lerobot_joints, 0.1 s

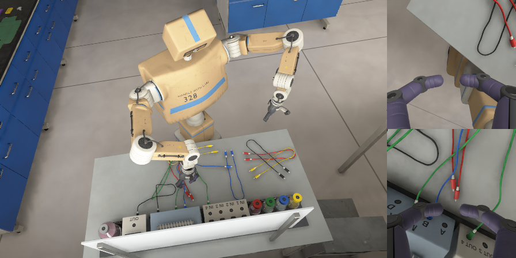R joints 100 31 -122 109 -72 -5 81, 360 -303 118, 3 -19 -98, 10 98 -18, 22, tips 0 -19 130, 0 19 130. L joints 112 39 -126 111 -65 16 -98, 337 294 172, -13 -3 -99, 24 -97 0, 21, tips 0 19 130, 0 -19 131. Torso joints 572. Base. Camera 813 -455 1312, -50 26 -83, 58 81 -9
{"right_j1.pos": 99.7, "right_j2.pos": 31.0, "right_j3.pos": -121.7, "right_j4.pos": 108.7, "right_j5.pos": -72.0, "right_j6.pos": -5.4, "right_j7.pos": 81.4, "right_grip.pos": 17, "right_thumb_x.pos": 0.0, "right_thumb_y.pos": -19.4, "right_thumb_z.pos": 129.9, "right_index_x.pos": 0.0, "right_index_y.pos": 18.7, "right_index_z.pos": 130.3, "left_j1.pos": 112.5, "left_j2.pos": 39.2, "left_j3.pos": -126.4, "left_j4.pos": 110.9, "left_j5.pos": -64.6, "left_j6.pos": 15.7, "left_j7.pos": -98.3, "left_grip.pos": 17, "left_thumb_x.pos": 0.0, "left_thumb_y.pos": 19.4, "left_thumb_z.pos": 130.2, "left_index_x.pos": 0.0, "left_index_y.pos": -18.6, "left_index_z.pos": 130.6, "t1.pos": 572.0, "forward.pos": 0.0, "left.pos": 0.0, "turn_left.pos": 0.0}

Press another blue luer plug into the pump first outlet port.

{"right_j1.pos": 98.0, "right_j2.pos": 29.4, "right_j3.pos": -120.0, "right_j4.pos": 112.3, "right_j5.pos": -67.1, "right_j6.pos": -7.7, "right_j7.pos": 69.3, "right_grip.pos": 17, "right_thumb_x.pos": 0.0, "right_thumb_y.pos": -19.9, "right_thumb_z.pos": 130.6, "right_index_x.pos": 0.0, "right_index_y.pos": 18.6, "right_index_z.pos": 130.4, "left_j1.pos": 112.2, "left_j2.pos": 39.1, "left_j3.pos": -126.5, "left_j4.pos": 110.7, "left_j5.pos": -64.4, "left_j6.pos": 15.5, "left_j7.pos": -98.3, "left_grip.pos": 17, "left_thumb_x.pos": 0.0, "left_thumb_y.pos": 19.6, "left_thumb_z.pos": 130.3, "left_index_x.pos": 0.0, "left_index_y.pos": -18.9, "left_index_z.pos": 130.8, "t1.pos": 573.1, "forward.pos": 0.0, "left.pos": 0.0, "turn_left.pos": 0.0}
